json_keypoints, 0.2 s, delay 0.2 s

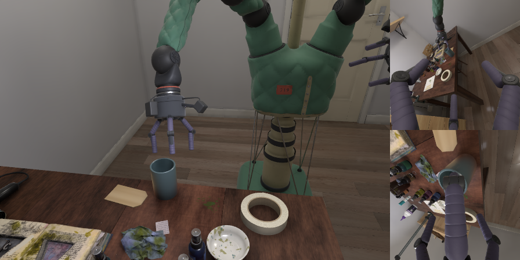R 728 -389 128, 47 13 -87, -84 -24 -49, 102. L 468 109 291, 22 -94 -25, -97 -18 -19, 102. Camera 1252 -213 495, -86 -19 -48, -19 98 -4
{"right": {"points": [671.1, -404.6, 232.9, 778.8, -373.8, 158.3, 676.8, -403.6, 98.4]}, "left": {"points": [441.7, 221.7, 321.1, 409.2, 97.8, 279.8, 527.1, 119.3, 302.6]}}

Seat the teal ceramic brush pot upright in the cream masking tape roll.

{"right": {"points": [684.6, -431.5, 183.5, 792.3, -400.6, 108.8, 690.2, -430.3, 49.0]}, "left": {"points": [441.9, 221.6, 321.0, 409.5, 97.7, 279.6, 527.3, 119.2, 302.5]}}
